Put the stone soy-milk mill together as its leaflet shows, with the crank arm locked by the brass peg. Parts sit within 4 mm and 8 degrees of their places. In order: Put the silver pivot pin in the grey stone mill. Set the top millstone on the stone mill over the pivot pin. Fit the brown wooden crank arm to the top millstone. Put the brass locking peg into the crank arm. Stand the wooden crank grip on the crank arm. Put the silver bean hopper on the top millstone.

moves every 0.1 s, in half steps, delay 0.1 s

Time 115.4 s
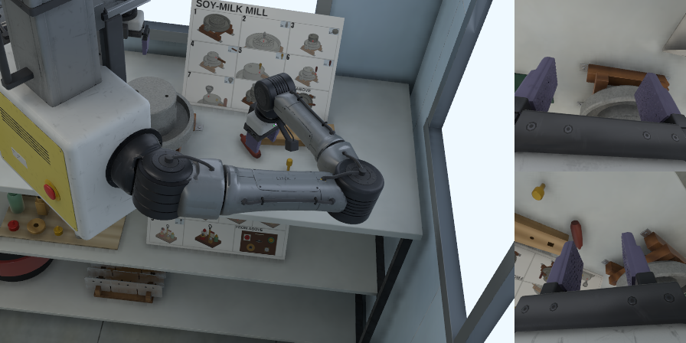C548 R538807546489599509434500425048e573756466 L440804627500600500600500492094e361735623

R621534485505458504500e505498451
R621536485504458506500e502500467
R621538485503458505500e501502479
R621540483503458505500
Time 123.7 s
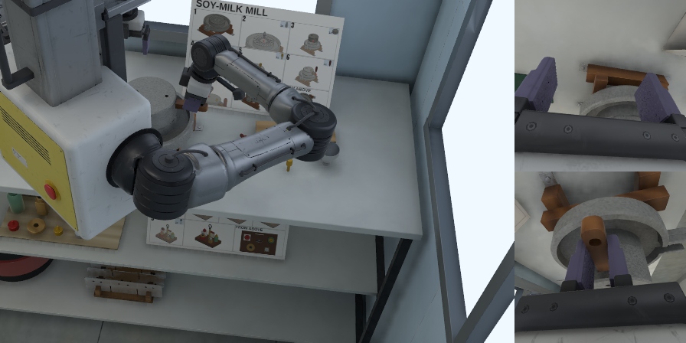C548 R487804574475597502490500400019e553758512 L441804627500600500600500492094e362735623

hold
R496502501
hold
hold
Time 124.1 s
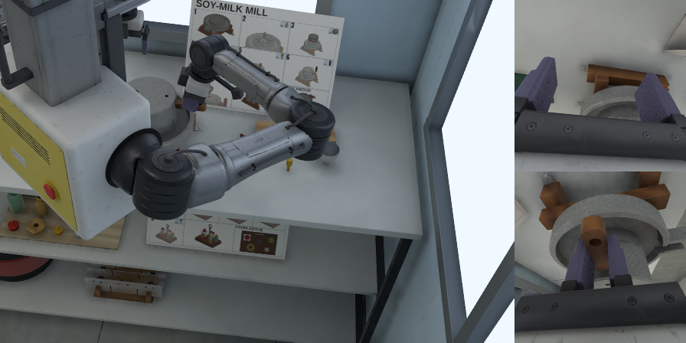C548 R486804574475597502491500400019e552759513 L440804627500600500600500492094e362735623

hold
R498500499500500500515
hold
hold
hold
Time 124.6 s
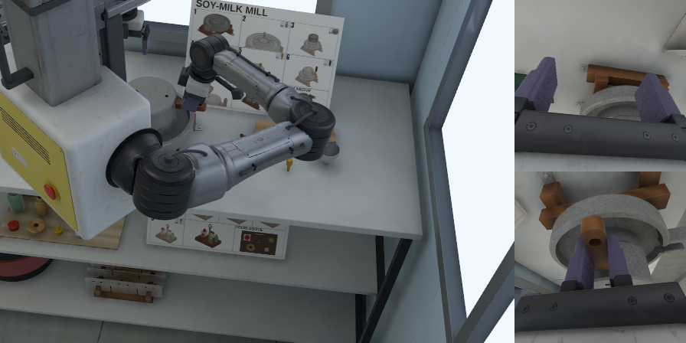C548 R486804574474597502491500400026e552759513 L440804627500600500600500492094e362735623

hold
hold
R502488501500500500510
R500466500
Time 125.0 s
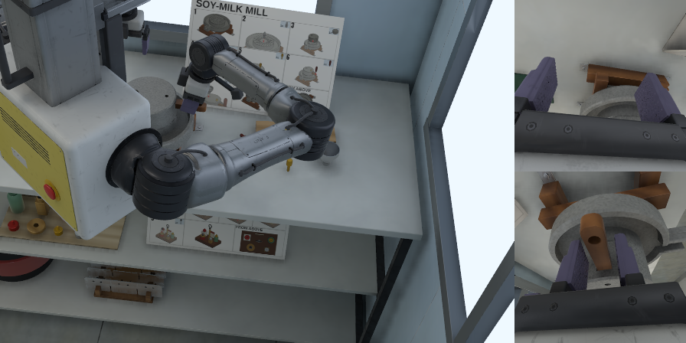C548 R486804574474597502491500400038e553758513 L440804627500600500600500492094e362735623

R506454500
R515462499499500497500
R537480491499502496500
R564496483500504494500
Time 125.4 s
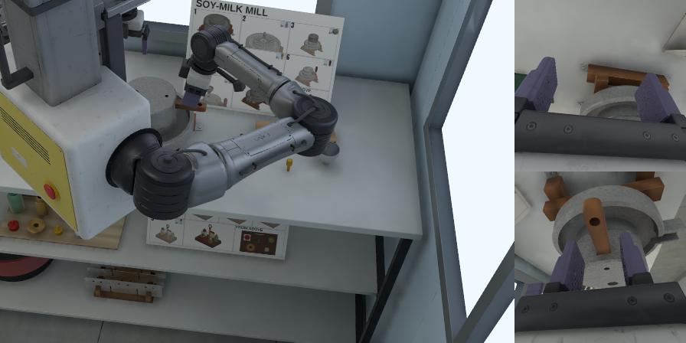C548 R487797574475597502491500400044e554755513 L440804627500600500600500492094e362735623

R593510478499506491500
R611520475497508489500e544490436
R616526475497508489500e540494435
R616532473497508489500e536498434
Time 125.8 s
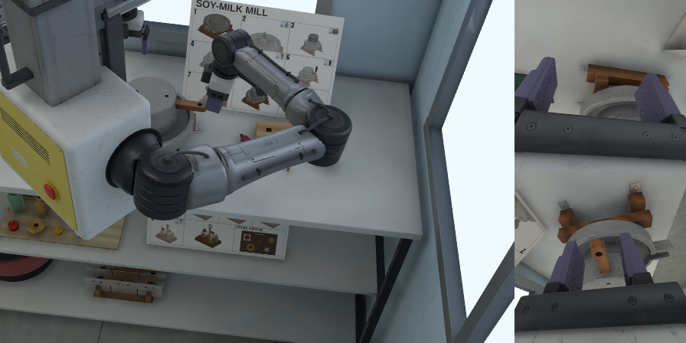C548 R504798570481598502487500401044e561753503 L440804627500600500600500492094e362735623

R614540472498508487500e531500438
R614546474500508487500
R611550475499508489500
R609554475497508489500
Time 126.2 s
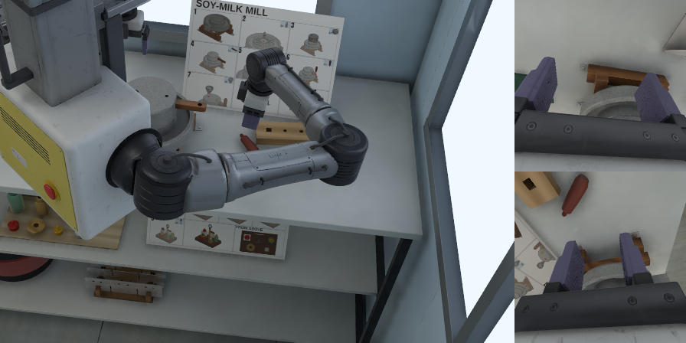C548 R528805564489599502482500402044e568753490 L440804627500600500600500492094e362735623

R605556475497506489500
R598558477497506489500
R582552481499506491500
R561540486498504493500
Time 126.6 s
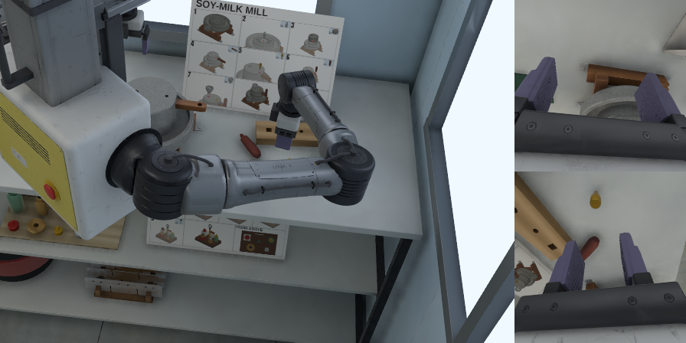C548 R550817559497600500477500403044e570757481 L440804627500600500600500492094e362735623

R537526491499502496500
R514510496
hold
hold
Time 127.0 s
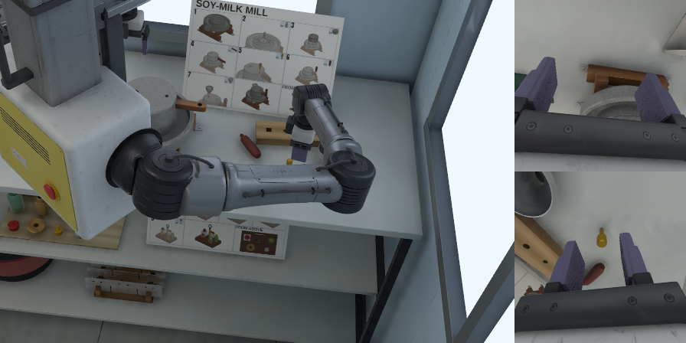C548 R559823557500600500475500403044e570759478 L440804627500600500600500492094e362735623

hold
R499500497500518500500
R496498494500538500500e502498494
R494498492500558500500
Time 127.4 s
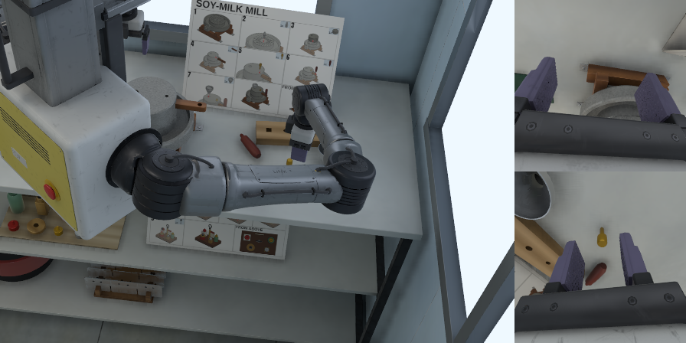C548 R559823557500600500467500406044e570759478 L440804627500600500600500492094e362735623

R492498491500570500500
R490504491500568500500
R492510493500556500500
R491522501500540500500
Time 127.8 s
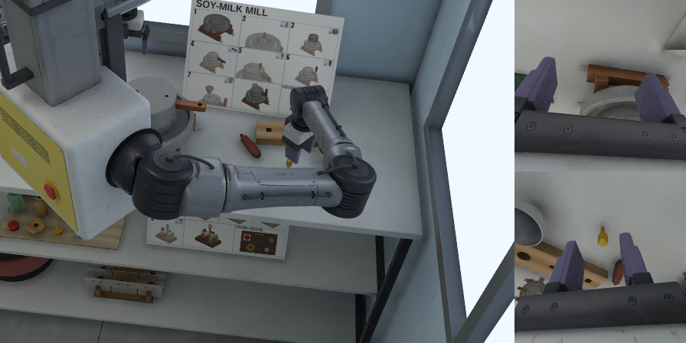C548 R557823555500600500425500433044e571761476 L440804627500600500600500492094e362735623

R489532509500524500500e493512515
R487542515500512500500
R486548517500504500486
R486546517
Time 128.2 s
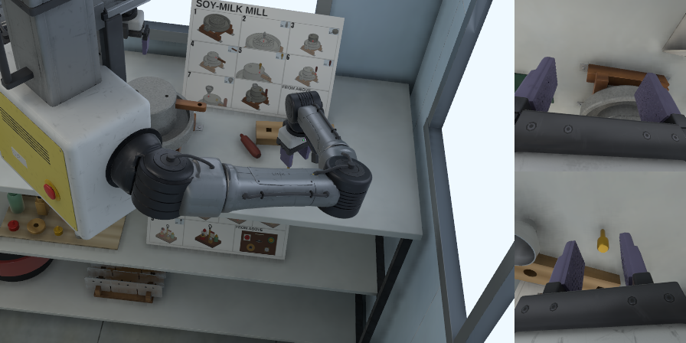C548 R555830557500600500418500443044e569763478 L440804627500600500600500492094e362735623

R489538513500498500460
R495520509500500500460
R499508502500500500460
R500500500501500498466
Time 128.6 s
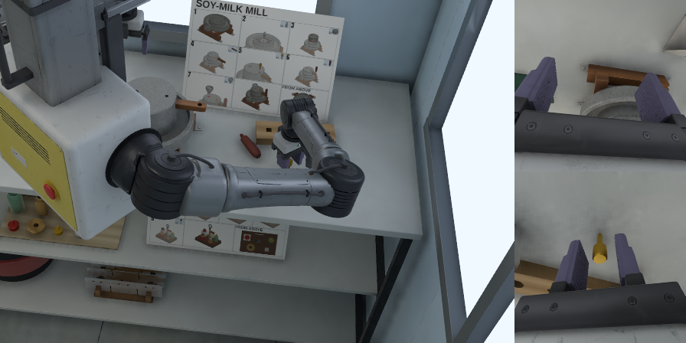C548 R553837559500600500418500443030e567768482 L440804627500600500600500492094e362735623

R500500500
R500498500500500500500
hold
hold
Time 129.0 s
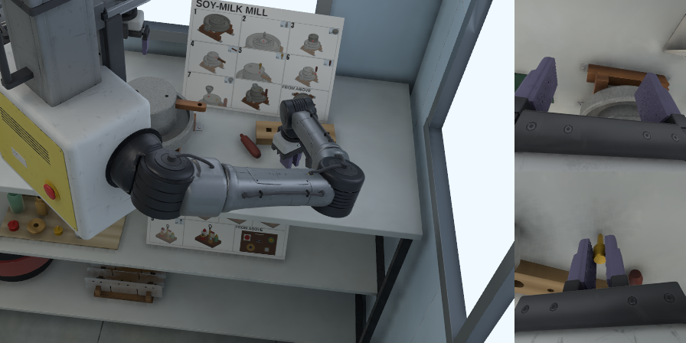C548 R553837559500600500418500443015e567767482 L440804627500600500600500492094e362735623

R500500500
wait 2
R497480501
R491460501500502500500
R470444507500512500500
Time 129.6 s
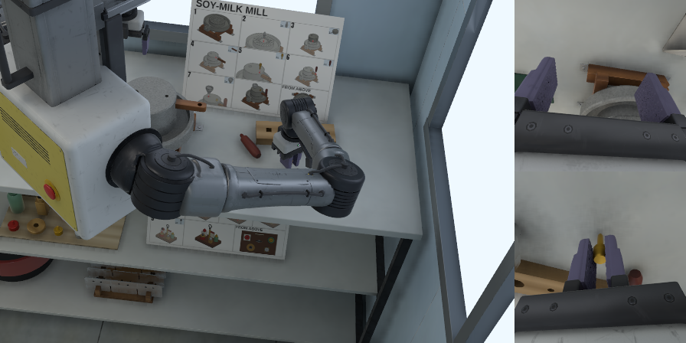C548 R553834559500600500418500443015e567766482 L440804627500600500600500492094e362735623

R444440511500522500500
R419432518500528500500
R407424520500532500500e493472540
R403422521499536502500e488470549
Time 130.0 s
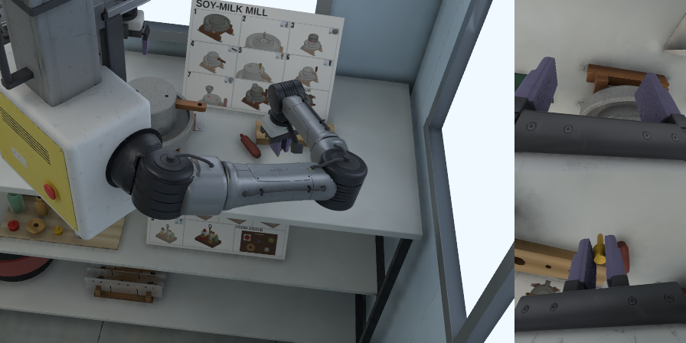C548 R543823561501600500411501454015e567763485 L440804627500600500600500492094e362735623

R403420521499536502500
R401420520499536502500
R401422520500536500500
R401422520500536500500
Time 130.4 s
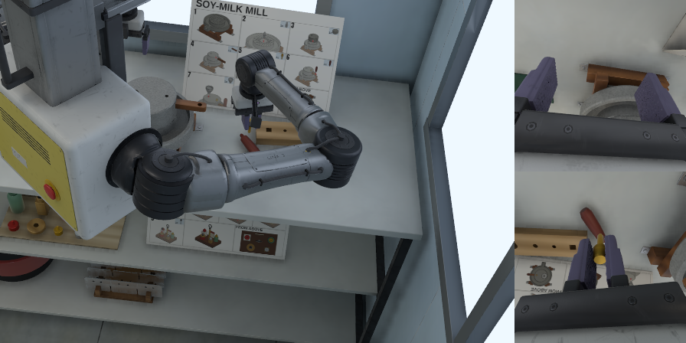C548 R522806565500600500402500478015e564757495 L440804627500600500600500492094e362735623

R399424520499538502500
R395436520499540502500
R388452522500542500500e442474580
R381468524500542500500
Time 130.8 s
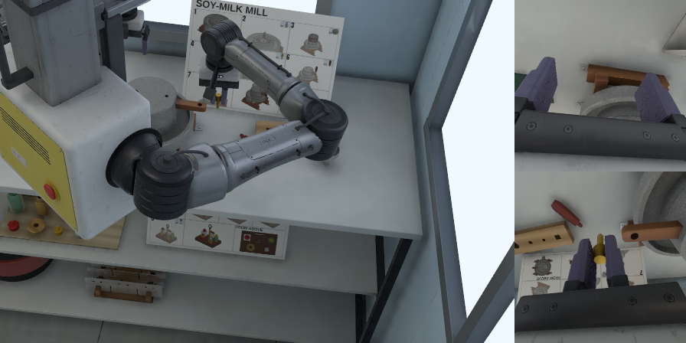C548 R501791570500600500400500505015e556752510 L440804627500600500600500492094e362735623

R383476525500542500500
R399484520499538502500
R422492514499530502500
R455508508500518500500
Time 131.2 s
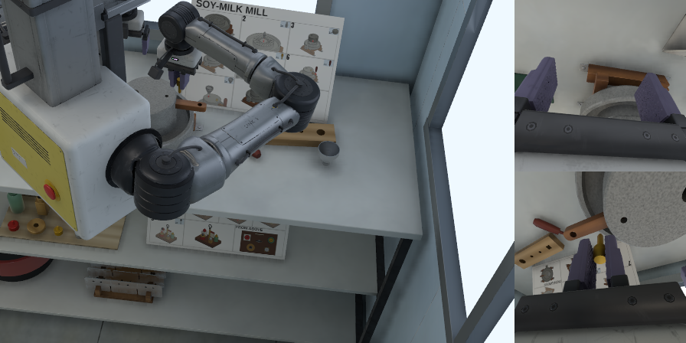C548 R476785575500600499407500537015e540749527 L440804627500600500600500492094e362735623

R482520505
R497518501
hold
hold
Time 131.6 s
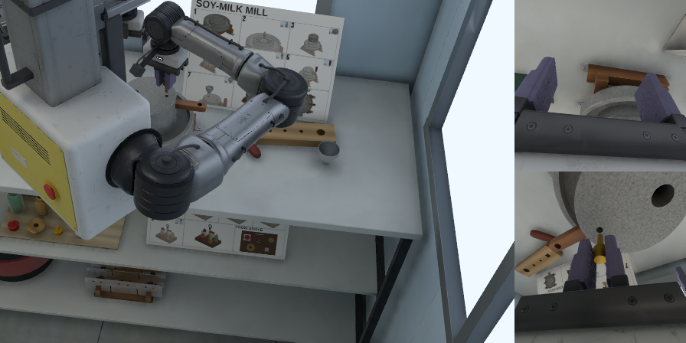C548 R472788575500600499409501541015e538751529 L440804627500600500600500492094e362735623

hold
R501504498502500501500
R501508498502502501500
R501516498
R501522498
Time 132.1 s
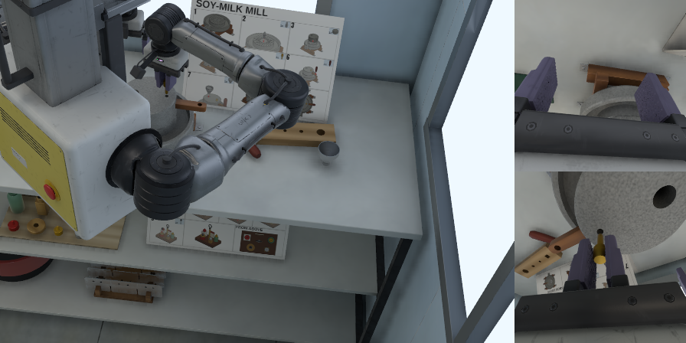C548 R472789575500600500409500542015e538752528 L440804627500600500600500492094e362735623

R500528500
R498528499
R500526500
R500524500
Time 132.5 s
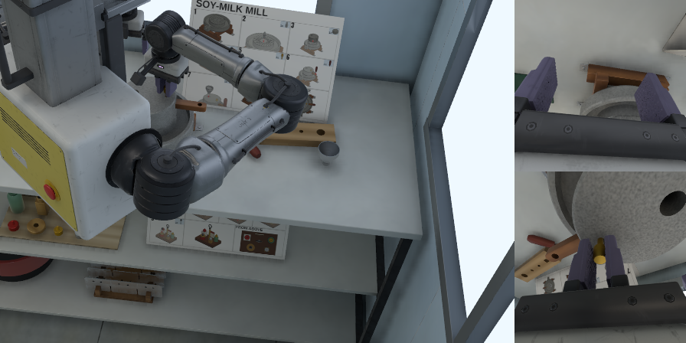C548 R472794575500600500409500542015e538755528 L440804627500600500600500492094e362735623

R500516500
hold
hold
R500500500500500500515
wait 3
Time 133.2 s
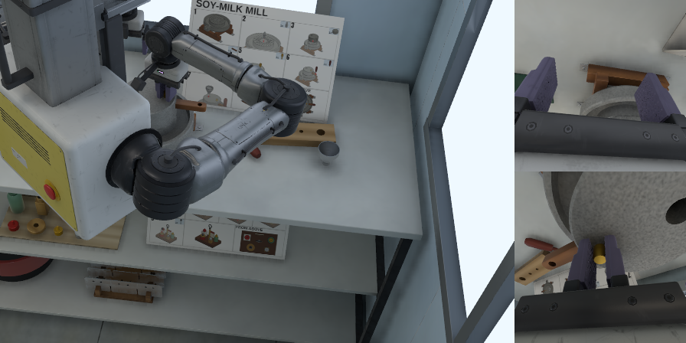C548 R472797575500600500409500542015e538757527 L440804627500600500600500492094e362735623

hold
hold
R500496500500500500510
R500476500
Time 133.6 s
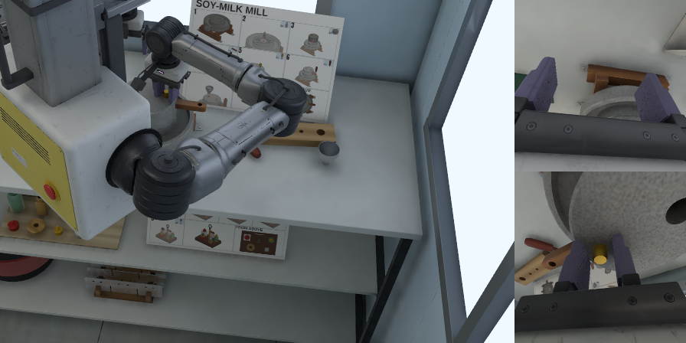C548 R472797575500600500409500542030e538757527 L440804627500600500600500492094e362735623

R502456501
R509456499497508501500
R518472497494520504500
R535488495489540507500 L500500500
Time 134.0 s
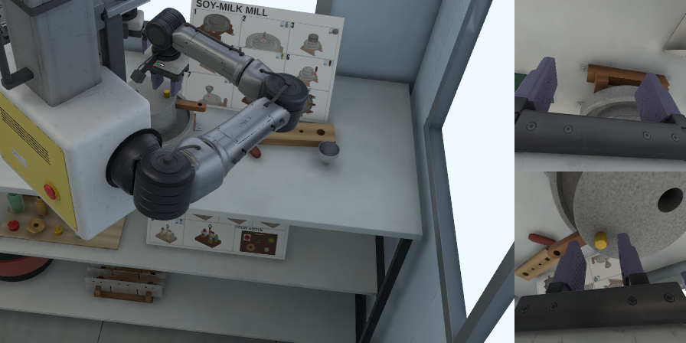C548 R473790575499600499411500545040e539753527 L440804627500600500600500492094e362735623

R553498492484556511500
R566506492482570515500e547518454
R571514494484576518500
R571522494487580521500
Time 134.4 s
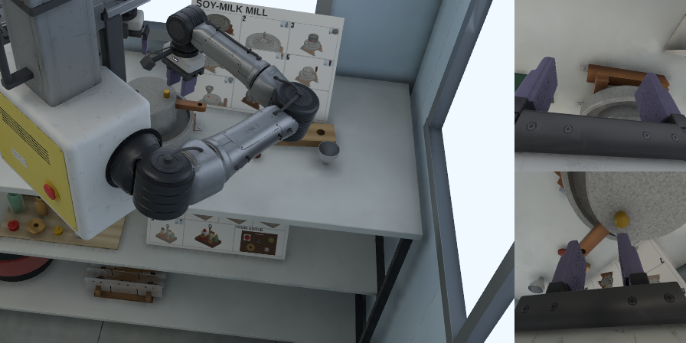C548 R482790574490599492432499574040e545755521 L440804627500600500600500492094e361735623

R571530494488580523500
R571532496493580527500
R572536498498580527500
R574548499500580525500
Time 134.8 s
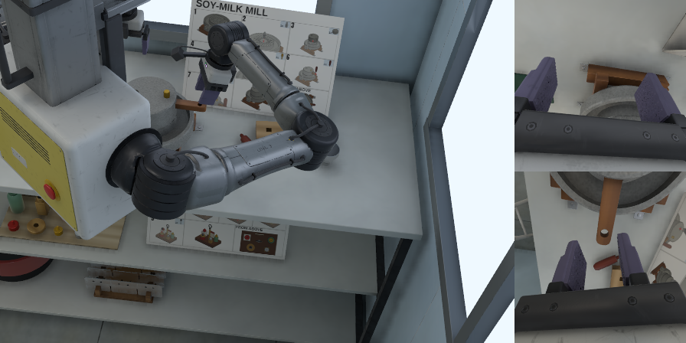C548 R497795573469595495484499599040e555764507 L440804627500600500600500492094e362735623

R573560501503578524500
R575576501507580523500
R575586501512580523500e512562399
R575590501516576522500e504560403
